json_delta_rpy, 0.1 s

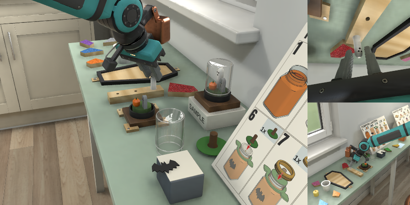R 781 -56 64, 54 1 -84, -1 100 0, 25. Camera 170 -530 392, 70 54 -47, 61 -79 0

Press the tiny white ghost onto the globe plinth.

{"arm": {"grip": 0.00}}
